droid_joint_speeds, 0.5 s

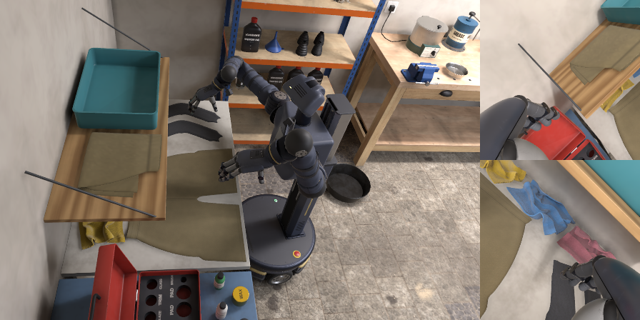R joints 96 69 -61 131 82 -97 59, 426 -256 1014, 0 0 -100, 100 0 0, 96, tips 15 -12 123, 21 106 124, 4 106 125, -13 107 122, -28 104 102. L joints 144 42 -75 36 90 -113 -17, 469 431 1353, 9 -3 -99, -94 34 -10, 96, tips 15 12 123, 21 -106 124, 4 -106 125, -13 -107 122, -28 -104 102. Torso joints 552. Base. Camera 770 1098 2204, -27 -63 -73, -96 26 13

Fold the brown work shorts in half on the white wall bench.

[0.00, 0.00, 0.00, 0.00, 0.00, 0.01, -0.01, 0.00, 0.000, 0.000, 0.000, 0.000, 0.000, 0.000, 0.000, 0.000, 0.000, 0.000, 0.000, 0.000, 0.000, 0.000, 0.000, 0.00, 0.00, 0.00, 0.01, 0.00, 0.00, 0.00, 0.00, 0.000, 0.000, 0.000, 0.000, 0.000, 0.000, 0.000, 0.000, 0.000, 0.000, 0.000, 0.000, 0.000, 0.000, 0.000, 0.000, 0.000, 0.000, 0.535]
